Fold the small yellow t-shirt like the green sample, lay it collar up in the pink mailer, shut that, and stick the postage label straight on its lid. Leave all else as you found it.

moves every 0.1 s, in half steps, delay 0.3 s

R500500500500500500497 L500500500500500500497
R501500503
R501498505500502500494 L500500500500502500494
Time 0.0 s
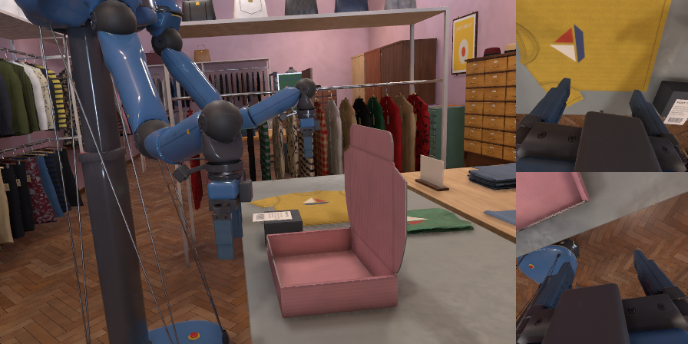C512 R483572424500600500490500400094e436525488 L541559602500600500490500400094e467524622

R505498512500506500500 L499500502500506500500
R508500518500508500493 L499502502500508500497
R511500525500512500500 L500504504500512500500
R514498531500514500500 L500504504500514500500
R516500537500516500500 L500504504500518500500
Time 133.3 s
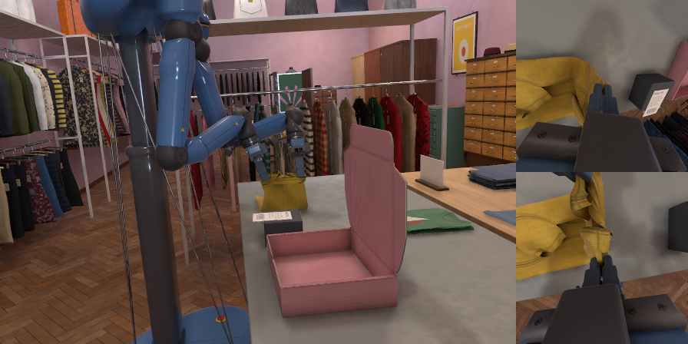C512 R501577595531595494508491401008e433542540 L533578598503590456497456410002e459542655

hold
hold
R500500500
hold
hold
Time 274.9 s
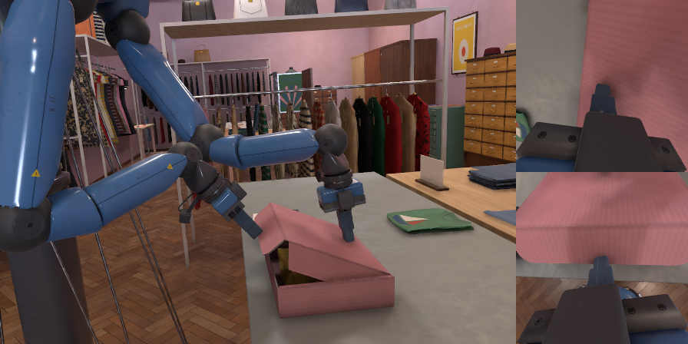C512 R495580460560579516526500403000e407543392 L547589465516599502402516491000e465531498

R504510500 L497504501
R506508501
R506508501 L497504501
R506508501
R506510501
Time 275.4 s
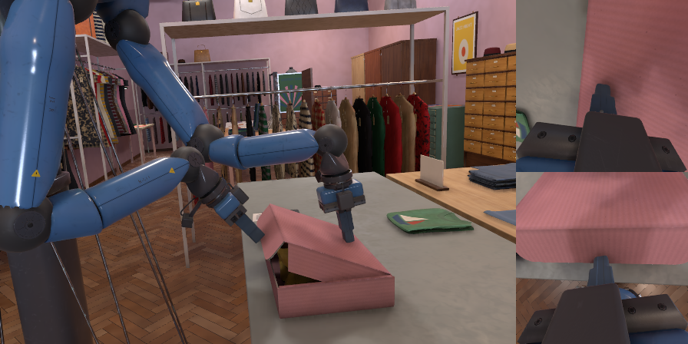C512 R496582460560579516526500403000e407543392 L547589465516599502402516491000e465531498

R506508501 L497504501
R509508501
R509508501
R506508501 L497504501
R506508501
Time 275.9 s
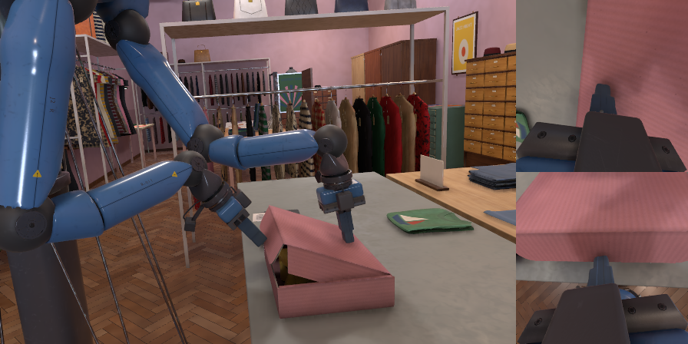C512 R497585460560579516526500403000e407544393 L546589465516599502402516491000e465531498

R509506501 L497504501
R509506501
R508506502
R508506502 L497504501
R508504502
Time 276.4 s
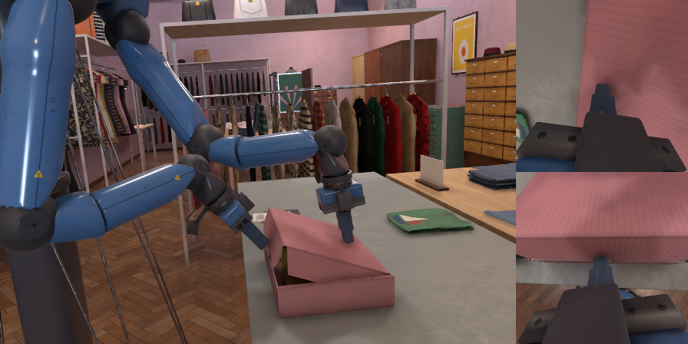C512 R499587460560579516526500403000e407544395 L546589465516599502402516491000e465531498

R506504501 L496504500
R506504501 L496506500
R506504501 L496506500499500502500
R504502500
hold
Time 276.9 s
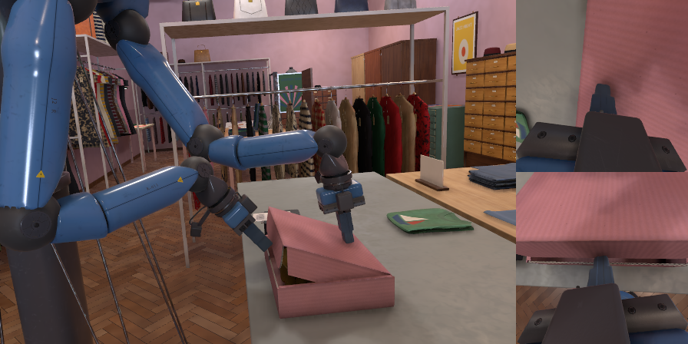C512 R500588461559579516526500403000e408544395 L546589465516599502402516491000e465531498

hold
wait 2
R502502501503498499500
R502504501 L496506500501502503500
R503504499
R502504501 L496508500
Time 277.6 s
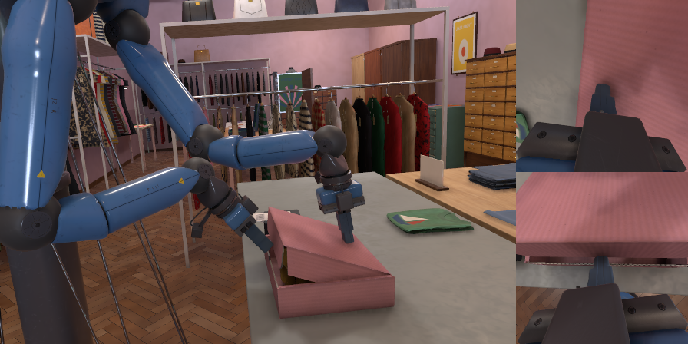C512 R500589461559579516526500403000e408544396 L546589465516599501402516491000e465531498

R502506501
R502506501 L496508500
R500506500 L496508500
R500508500 L493510500
R502508501
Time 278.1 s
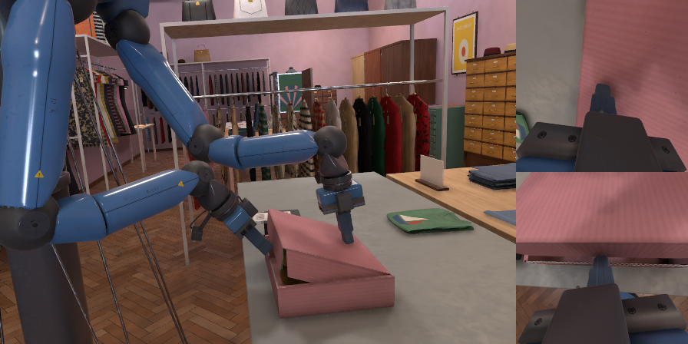C512 R500590461559579517527501404000e407544395 L546590465516599501402516492000e465531498

R502508501
R502508501 L494508499
R502508501 L493510500
R502508501
R502508501 L493510500
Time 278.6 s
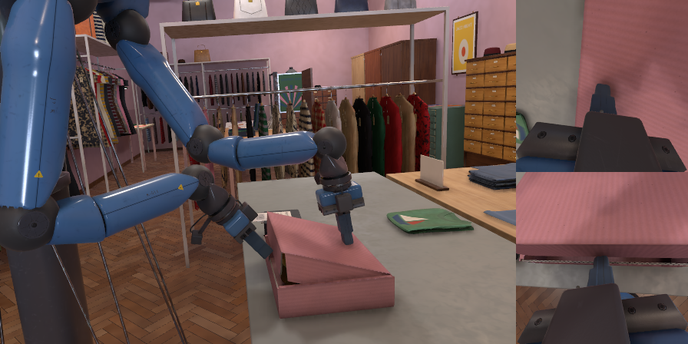C512 R500592461559579517527501404000e407544395 L546590465516599501402516492000e464531498

R502506501
R499504502 L493510500
R499504502 L493510500
L493510500
R502502501 L493510500
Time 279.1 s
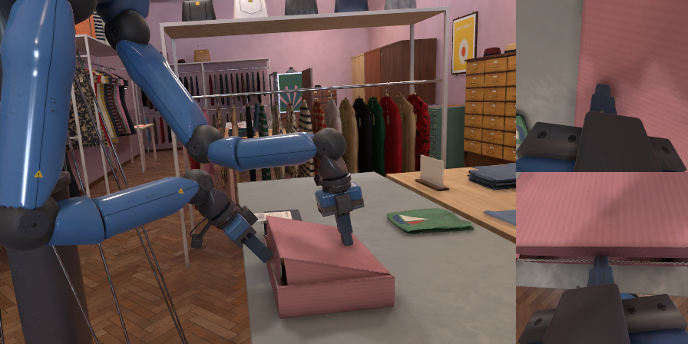C512 R499595461559579517527501404000e407544395 L546591465516599501402516492000e464531498

hold
R502500501 L493510500
R502500501 L493510500
hold
R502500501 L493510500
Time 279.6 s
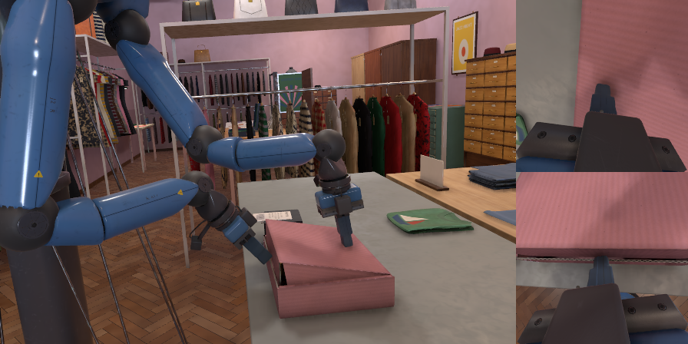C512 R499595461559579517527501404000e407544395 L546591465516599501402516492000e464532498

hold
hold
R503500502
hold
hold
R499498502
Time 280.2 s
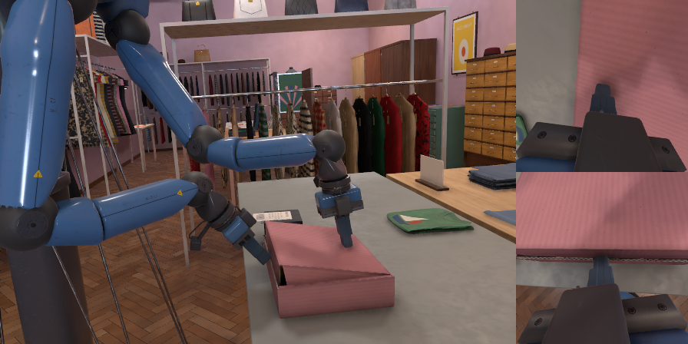C512 R499596461559579517527501404000e407544395 L546592465516599501402516492000e464532498

R497498501
R493498500498500499500
R489496498
R489496498
R491494499
R496490500499500502500 L495500501
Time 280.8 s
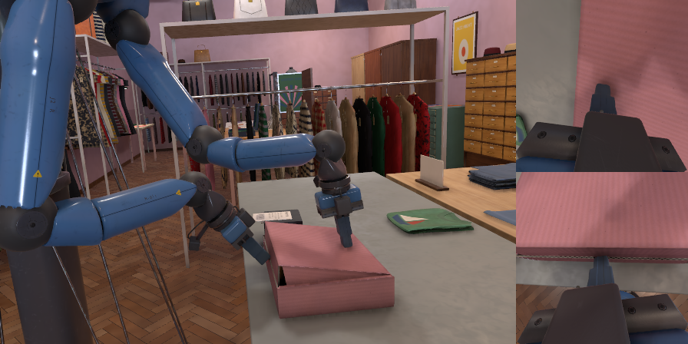C512 R498595461560579517527500404000e407544394 L545592465516599501402516492000e464532498

R497484501498500503500 L495492504
R499476502499502506500 L498480508
R499472502498502508500 L499466509
R500468500497502510500 L498462511
R500466500497502512500 L499462513500498500510
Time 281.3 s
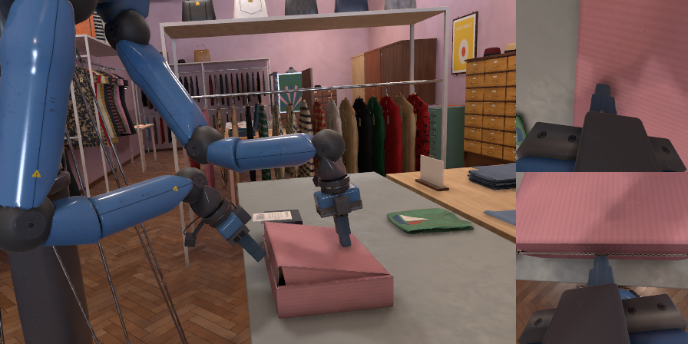C512 R496593461559579516527499404000e407544393 L545591466515599501401515492000e463532499

R502470501497504512500 L497464521500498500506
R502476501497504510500 L493464528499500497507
R505480503497504510500 L483462537500502493500
R508484502497504512500 L475462548502502489500
R515484502497502512500 L471462557503500488500
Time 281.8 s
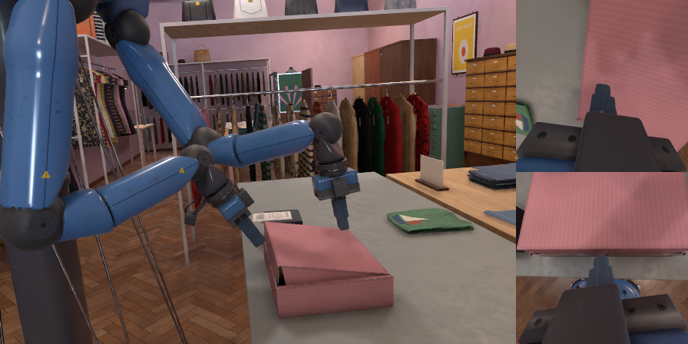C512 R496585461551585513524500403000e410545397 L544581469515599501402515491000e463533500

R520486502497502512500 L466462561501500487507
R524490502497504512500 L465466563501500487500
R526490503497504512500 L464472565502500485500
R524492502497504510500 L464480565502500485500
R522496501498504508500 L464488562503500488504
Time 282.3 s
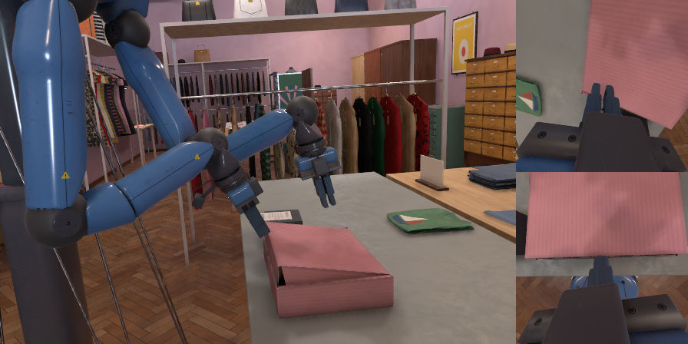C512 R499580461542590509522500402000e416547405 L537571483525597501404525492008e452540508

R521500500498504508500 L462494561503500488500
R521502500499504509500 L458498564502500485503
R520504502499504509500 L454500568500500484500
R518506501499504506500 L449500572502500485503
R513508501498502503500 L449500572503500483500
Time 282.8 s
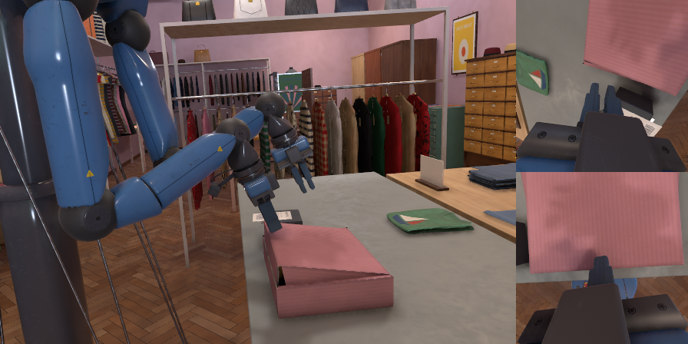C512 R506579462533594506518499402000e425548413 L527566500538592503408538493012e435546516

R509510501498502503500 L449500568502500485503
R504510500 L453500561501500487500
R500512500 L460500553501500487500
R500510500 L471500538501498491500
R500508500 L481500524501498494500
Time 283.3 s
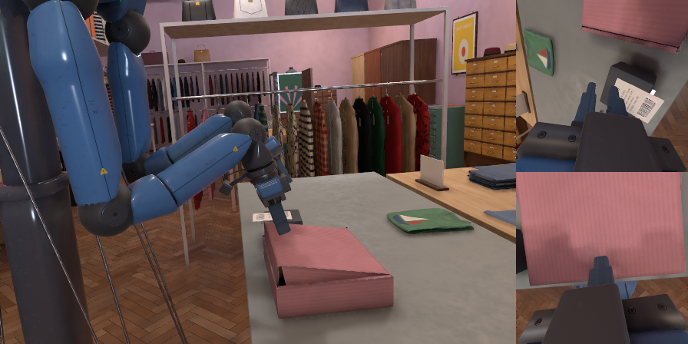C512 R510581462528596504515499401000e431548417 L513566520551586504415552494021e410548521

L493500512
R500502500 L498500503502500501503
hold
L500500500500500500500
hold
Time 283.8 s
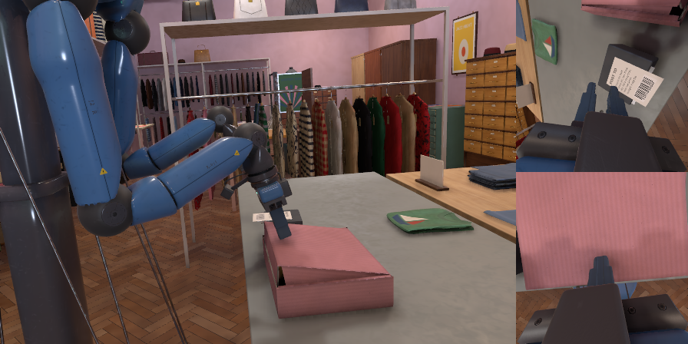C512 R510583462527596503515499401000e431548416 L506565529558581504419558493021e398546518

hold
hold
R500502500
R500508500
R500510500
R498510499
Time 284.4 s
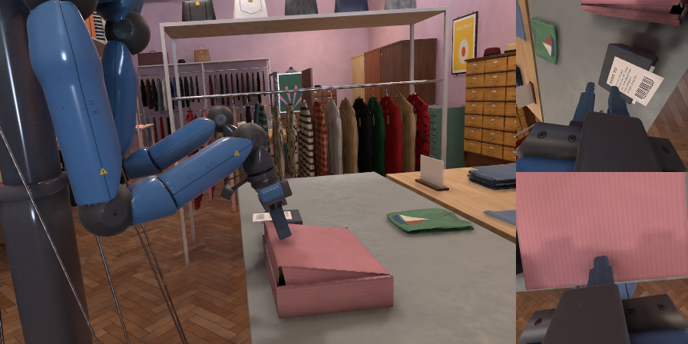C512 R510583462528596503515499401000e431548416 L506565529558581504419558494024e398546519

R498512499
R498514499
R500514500
R500514500
R500512500
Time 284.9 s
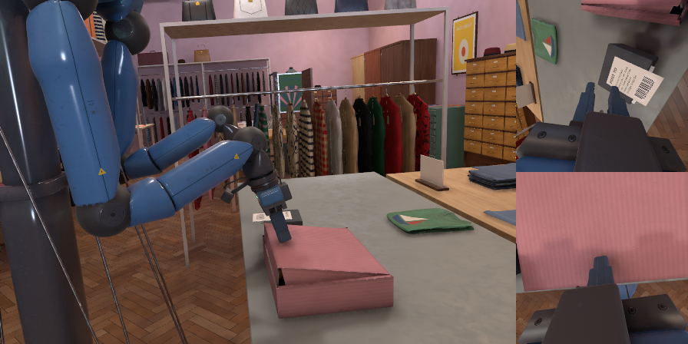C512 R510585462528596503515499401000e430548416 L506565529558581504419558494024e398546519

R500512500
R500512500
R500512500
R501512498
R503512499
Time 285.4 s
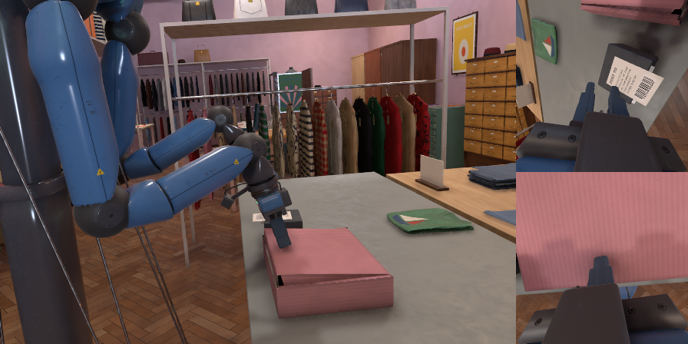C512 R510589462527596503515499401000e429548415 L506565529558581504419558494024e398546519

R502510501
R500508500
R500508500
R500508500
R500508500
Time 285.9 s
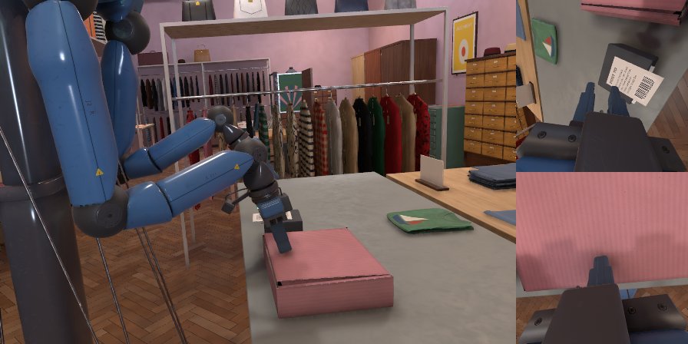C512 R510592462527596503515499401000e429548415 L506565529558581504419558494024e398546519

R500508500
hold
R500504500
R500504500
R500506500
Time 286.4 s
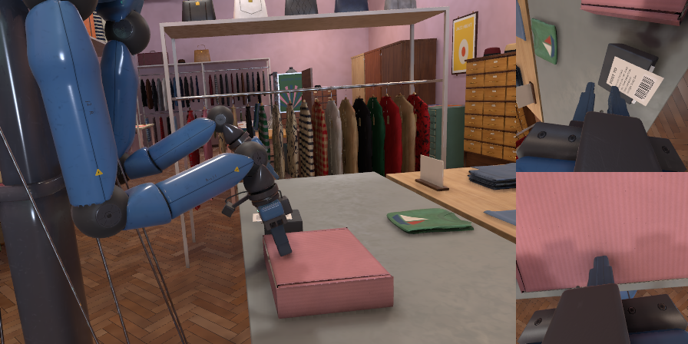C512 R510593462528596503515499401000e429548415 L506565529558581504419558494024e398546519

R500506500
R500506500
hold
hold
hold
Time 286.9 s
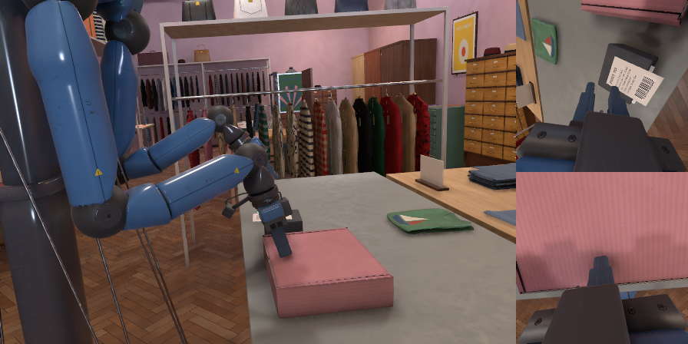C512 R510594462528596503515499401000e429548415 L506565529558581504419558494024e398546519

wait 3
R500500500 L500502500494490494500
R500496500 L503502499485480489500
R500492500 L503500499482476487500
R500486500 L501500498481476489500
R500482500 L501502498481476489500
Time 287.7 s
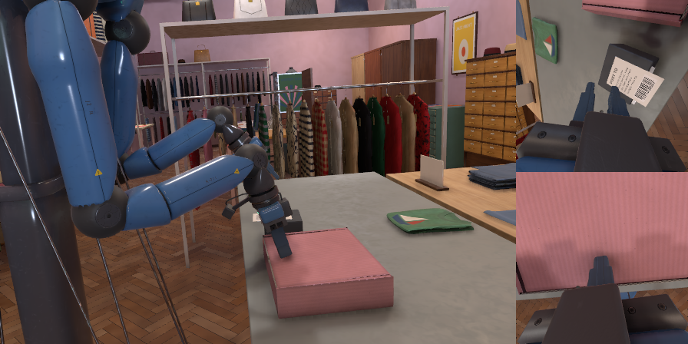C512 R510594462527596503515499401000e429548415 L506566529559581505420559490024e397546518

R500480500 L503502499481476489500
R498482499 L500502500481478489500
R500482500 L501502498478478490500
R504482498 L501502498478476490500
R511480493502500501500 L503502499479476488500
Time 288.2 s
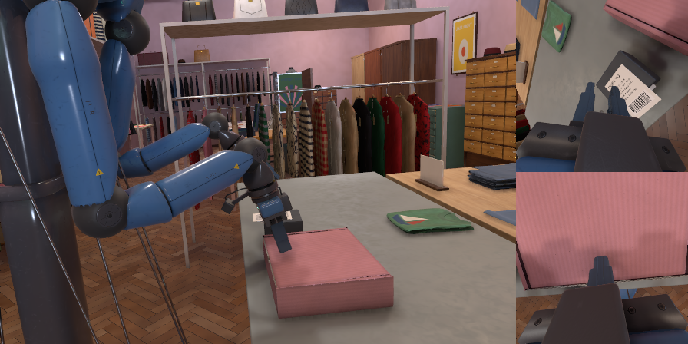C512 R510591462527596503515499401000e429548415 L507566529567574505432563462024e391544518

R519478488 L503502499478478487500
R526476483502502501500 L501502498475478488500
R535474476 L501502498475476488500
R540474470502502501500 L503502499475478488500
R546472469502502501500 L503502499475478488500
